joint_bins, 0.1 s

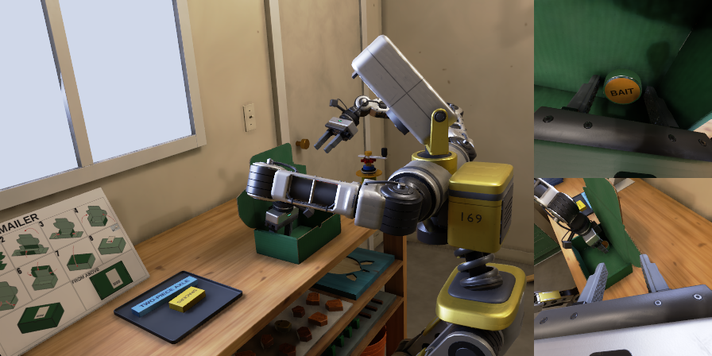R joints 124 72 -109 101 -44 55 -44, 482 -231 266, 39 73 -56, 89 -44 4, 50. L joints 101 16 -113 88 -90 67 -110, 501 40 22, 21 0 -98, 3 100 0, 67. Torso joints 342. Base. Camera -277 1074 622, 59 -76 -29, -80 -59 -10

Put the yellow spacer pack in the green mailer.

128 129 128 129 128 128 128 116 137 130 131 132 136 134 127 156 129 128 128 128
